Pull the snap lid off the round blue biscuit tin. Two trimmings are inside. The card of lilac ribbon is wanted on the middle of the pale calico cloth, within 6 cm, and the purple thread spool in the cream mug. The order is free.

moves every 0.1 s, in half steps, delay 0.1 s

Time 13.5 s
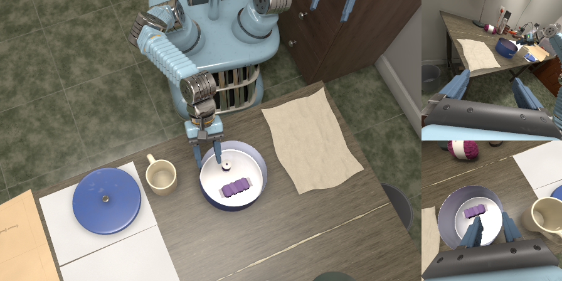C570 R507791337515578439403500476045e457778434 L594776451470537412406476523094e567772567

R562566518514490503500
R531562509514496503500
R513548505510500503500
R503524504
R499508502502500501500
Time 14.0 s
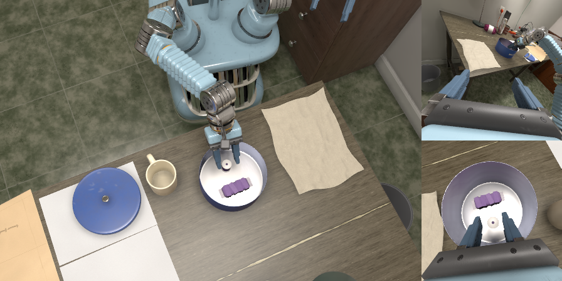C570 R518805340516584448404500471045e462781430 L594776451470537412406476523094e567772567

hold
hold
hold
R497508501503502499500
R496518500506502501500
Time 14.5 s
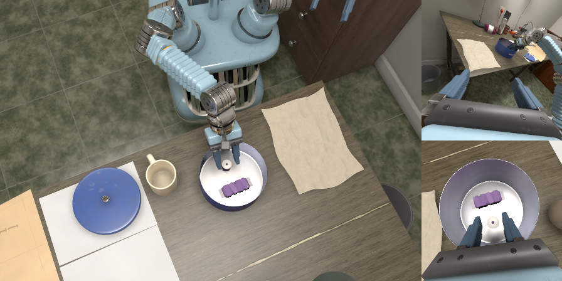C570 R518805340516584448404500471045e462781430 L594776451470537412406476523094e567772567

R496526500
R497522501505500503500
R496512503
R499502502
hold
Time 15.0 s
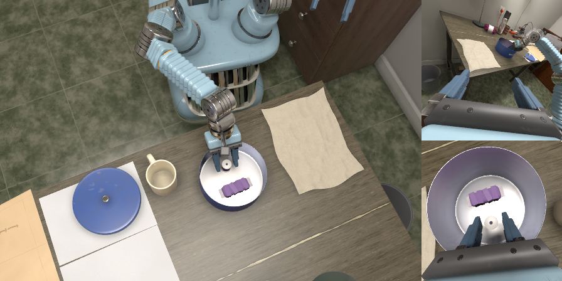C570 R518811340514586452404500471045e462783429 L594776451470537412406476523094e567772567

R499496502500500500480
hold
hold
hold
hold
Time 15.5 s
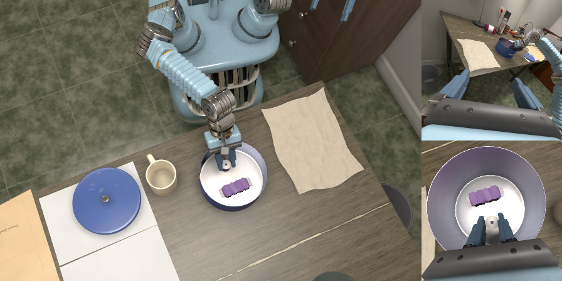C570 R518810340514586452404500471029e462783429 L594776451470537412406476523094e567772567

R499498502500500500495
hold
hold
hold
R500478500496500498492
